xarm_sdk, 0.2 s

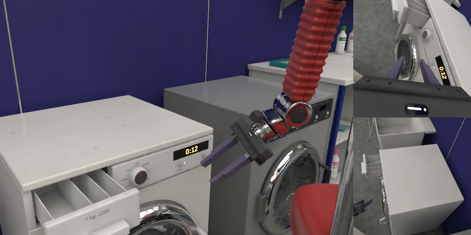R 241 390 798, -7 74 -67, 84 41 36, 56. Camera -541 405 1216, 94 10 -32, 11 -99 1
arm.set_servo_cartesian([241.1, 389.8, 797.6, 151.7, -40.2, 135.4])
arm.set_gripper_position(373)

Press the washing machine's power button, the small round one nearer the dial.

finish()
